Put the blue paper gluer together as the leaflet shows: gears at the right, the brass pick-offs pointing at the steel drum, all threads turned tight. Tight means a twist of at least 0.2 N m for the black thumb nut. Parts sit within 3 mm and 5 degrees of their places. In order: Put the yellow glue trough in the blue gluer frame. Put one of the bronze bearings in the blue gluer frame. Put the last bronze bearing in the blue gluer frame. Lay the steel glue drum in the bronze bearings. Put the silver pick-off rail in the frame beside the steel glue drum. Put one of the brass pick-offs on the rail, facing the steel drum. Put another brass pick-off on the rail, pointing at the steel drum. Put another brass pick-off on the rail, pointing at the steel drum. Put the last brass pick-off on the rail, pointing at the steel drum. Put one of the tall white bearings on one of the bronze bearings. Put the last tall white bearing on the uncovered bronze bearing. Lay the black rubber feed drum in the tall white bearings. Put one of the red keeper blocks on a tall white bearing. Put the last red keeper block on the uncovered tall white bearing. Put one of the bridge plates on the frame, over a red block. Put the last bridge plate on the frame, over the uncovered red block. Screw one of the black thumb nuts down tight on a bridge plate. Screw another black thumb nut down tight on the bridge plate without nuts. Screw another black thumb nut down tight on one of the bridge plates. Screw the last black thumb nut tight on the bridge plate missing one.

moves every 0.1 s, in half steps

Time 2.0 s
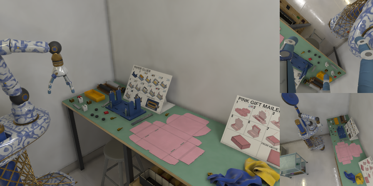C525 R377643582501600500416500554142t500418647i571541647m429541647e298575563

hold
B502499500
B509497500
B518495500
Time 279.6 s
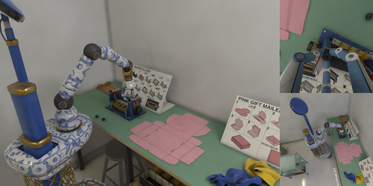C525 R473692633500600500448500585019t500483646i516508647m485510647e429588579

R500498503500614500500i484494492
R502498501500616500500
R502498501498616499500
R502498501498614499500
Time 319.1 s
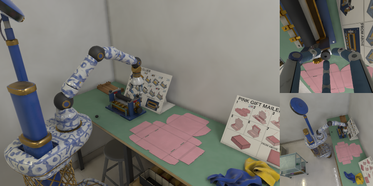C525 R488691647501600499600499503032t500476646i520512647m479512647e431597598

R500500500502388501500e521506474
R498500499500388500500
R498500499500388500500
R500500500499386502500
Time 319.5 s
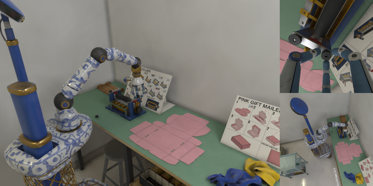C525 R488691647501600500565500576032t500476646i520512647m479512647e435598593

R500500500499386502500
R500500500502388501500
R500500500502388501500
R500500500500388500500
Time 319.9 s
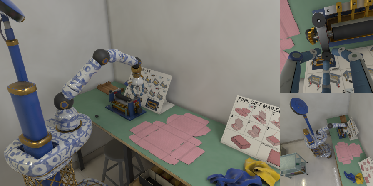C525 R488691647501600500486500599032t500476646i520512647m479512647e439600589

R500500500500388500500e522512476
R498500499500388500500
R501500498502388501500
R500500500500386500500
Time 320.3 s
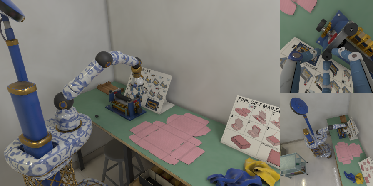C525 R488691647501600500417500555032t500476646i520512647m479512647e443602584

R500500500500388500500
R500498500500388500500
R500500500502388501500e521522478
R500500500502388501500
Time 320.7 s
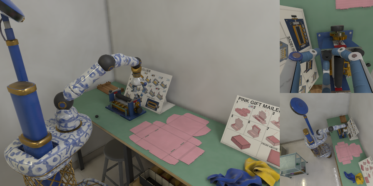C525 R488691647500600500403500475032t500476646i520512647m479512647e447606580

R500500500500394500500
R500500500500434500500
R500500500500476500500
hold
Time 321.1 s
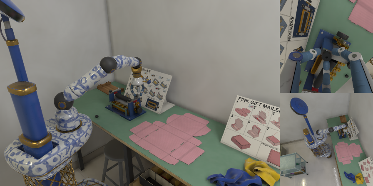C525 R488691647500600500421500439032t500476646i520512647m479512647e449609578

hold
R497500500500510500500t500502500i497498500m502499500
R497500500500520500500t500505500i495497500m504498500
R497498500500530500500m504498500
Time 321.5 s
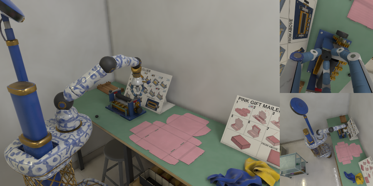C525 R488691647500600500415500447026t500479646i518510647m481511647e449608579

R500498500500544500500t500505500i495497500m504498500
R500500500500572500500t500505500i499499499m504498500
R500500500500598500500m500499500e487486511
R500500500500612500500t500502499i494498498m503497498
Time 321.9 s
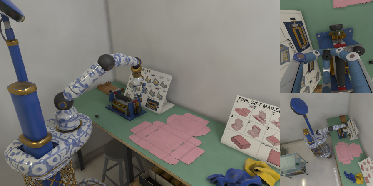C525 R488691647501600501400501503022t500482647i518509647m483510647e447605581

R498500499498616499500t500506497i488494495m508495496
R498498499498616499500t500510495i483492492m513493493
R500498500500614500500t500510495i484492492m514493493
R500498500500614500500
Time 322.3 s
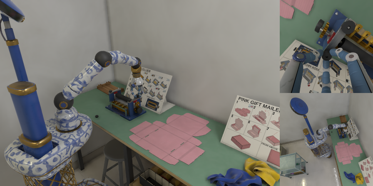C525 R488691647501600500437500578019t500483646i516509647m485508646e442602585

R499498502500616500500m513494494e484490518
R499498502500614500500
R500498500500614500500t500510495m512495494
R500498500498616499500
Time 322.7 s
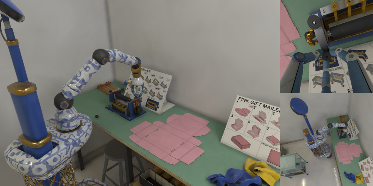C525 R488691647501600500518500598019t500483646i516508647m485508646e438599589

R500498500498616499500
R502498501500614500500
R502498501500614500500
R502498501500614500500e487496515
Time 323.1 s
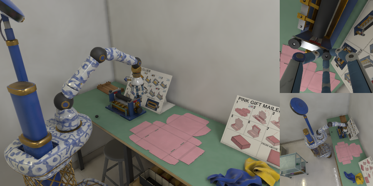C525 R488691647500600499580500560019t500482646i516508647m485508646e434598594

R502498501498614499500
R502498501498614499500
R502498501500616497500
R502496501501616498500
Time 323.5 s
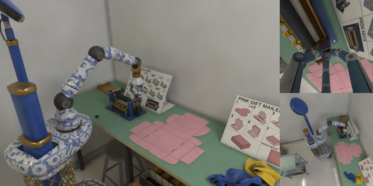C525 R487691647500600500595500468019t500482646i515508647m484508646e431597599

R502496501500614500500t500511495m513497494
R502498501500614500500
R503496500498614499500e486498517
R503496500498616499500
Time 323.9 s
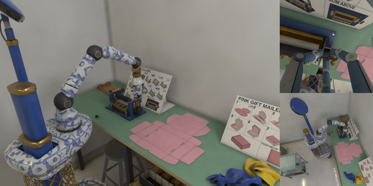C525 R487691647499600500548500412019t500483646i515509647m484508646e428597603

R503498500500616497500
R503496500500614497500
R501496498500614500500
R501496498500616500500
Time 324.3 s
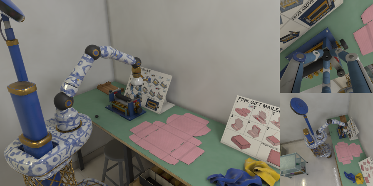C525 R488692647500600501454501411019t500483646i515509647m484509646e424597608

R501496498498608499500
R501496498498566499500
R501496498500524500500
hold
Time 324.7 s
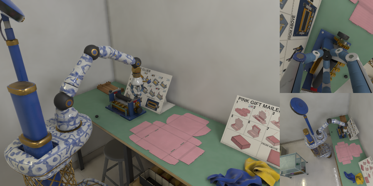C525 R488692647500600500423500437019t500484646i515509647m484509646e422598611

hold
R501496498500488500500t500507496i489493494m510496495
R501496498500474500500t500502499i496498499m504499499e507496487
R501496498500456500500t500499500i501500500m500501500
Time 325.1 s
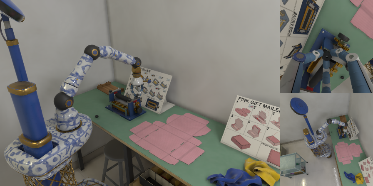C525 R488692647500600500428500430020t500483646i515510647m483509646e422598610

R500498500500438500500t500499500m500501500
R498500499500414500500t500498500i502500499m500501499
R500500497500396500500t500497500i502500499m499502499
R501500498500390500500t500496500i504501500m498503499
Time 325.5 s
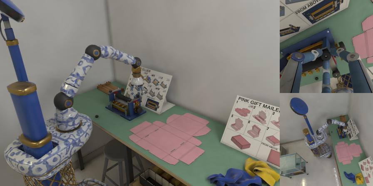C525 R488691647500600500491500400025t500480646i518510647m482511646e425597606

R500500500500388500500t500497500
R499500502502388501500t500498500m499501500
R500500500500386503500i502501500
R500500500500386500500t500499500
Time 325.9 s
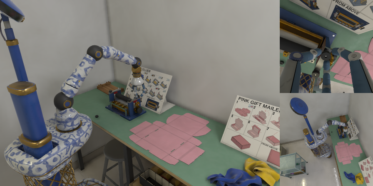C525 R488691647500600500560500420031t500477646i521512647m480512646e428597602

R500500500500388500500m499500500e519500474
R498498499500388500500
R500500500500388503500
R499500502500388503500i499500500
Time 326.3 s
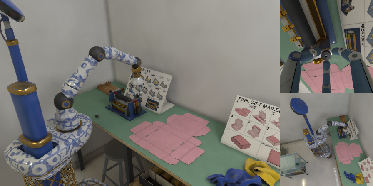C525 R488691647500600499600500503032t500477646i521512647m479512646e432597598

R500500500500388500500t500499501
R501500498500388500500
R500500500502388501500
R500500500502386501500
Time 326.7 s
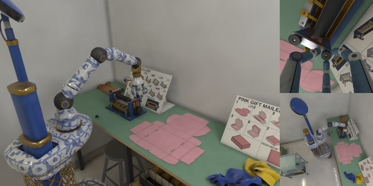C525 R488691647501600500565500576032t500476647i520512647m479512646e435598593

R498500499500388500500e520508475
R497500500500388500500
R500500500500388500500
R500500500500388500500
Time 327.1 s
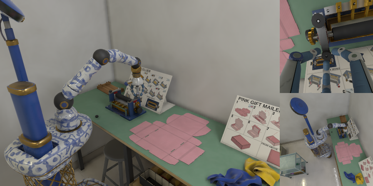C525 R488691647501600500486500599032t500476647i520512647m479512646e439600589

R500500500500388500500
R500500500500388500500
R500500500500388500500
R500500500500388500500
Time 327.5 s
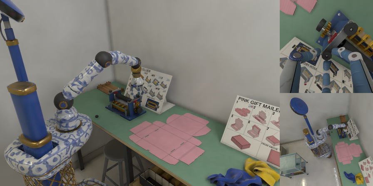C525 R488691647501600500417501556032t500476647i520512647m479512646e443602585

R498500499500386500500e524520478
R500500500500386500500
R500500500500388500500
R499500502502388501500
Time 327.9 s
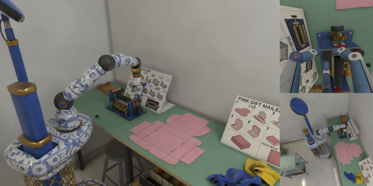C525 R488691647501600500403501475032t500476647i520512647m479512646e447606580

R498500499502396501500
R501498498500434500500
hold
R499500502
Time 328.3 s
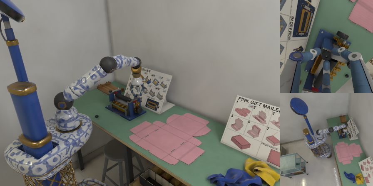C525 R488691647500600500421501439032t500476647i520512647m479512646e449608578

hold
Rt500504500i497498500m501499501
R500500500500508500500t500506500i495497500m503498501
R500500500500518500500t500506499m504498500
R500500500500530500500t500506500i495497500m505497500
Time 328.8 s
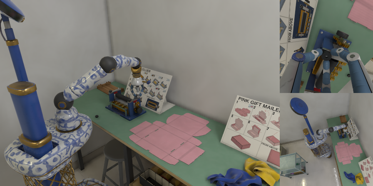C525 R488691647501600500417501445025t500481647i517510647m481511647e449608579

R500500500500544500500t500506500i499499500m505497500
R500500500499572502500t500500499i499499499m505497500e493492510
R500500500499600502500t500504498i493497497m504497498
R500500500500612500500t500508496i487494494m508494495
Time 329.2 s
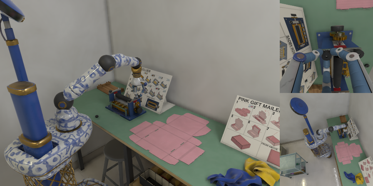C525 R488692647500600500400500493022t500482647i518509647m484510648e447606581

R500500500498614499500t500512494i482492491m512492492
R502500501498616499500t500512494m512492492
R502498501498616499500e483488517
R502498501500614500500t500511495m512491493
